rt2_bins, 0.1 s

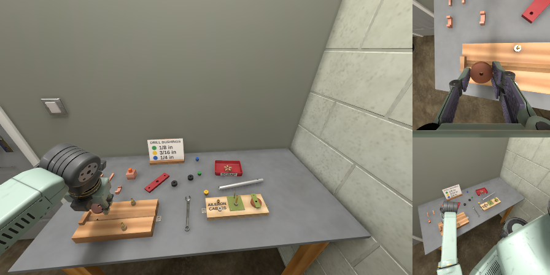R 539 340 125, 27 30 -92, 13 -95 -28, 40. Base. Camera 246 0 549, 86 0 -51, 0 -100 0

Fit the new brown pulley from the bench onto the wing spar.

0 131 110 128 125 126 128 180 128 128 128
